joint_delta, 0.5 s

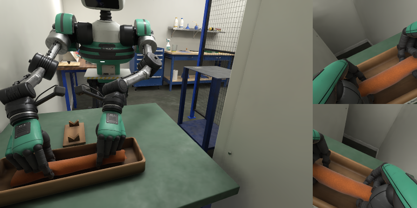R joints 61 11 -28 41 47 -47 0, 733 -140 883, 8 31 -95, 98 13 13, 16, tips 14 26 124, 15 69 125, 7 43 69, -10 42 62, -22 41 55. L joints 67 1 -60 44 25 -45 58, 715 -25 883, 17 -27 -95, -98 -11 -14, 15, tips 16 -26 124, 15 -69 125, 6 -43 70, -10 -40 61, -21 -40 54. Torso joints 286. Base. Camera 1131 23 1215, -90 24 -37, 24 97 5

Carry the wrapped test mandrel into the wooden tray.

R498503500509498495505513t501491500i500507500m500500506r500500503l500499503 L500503501506500495500517t499513500i500492500m500500505r500500504l501500504 B500500500
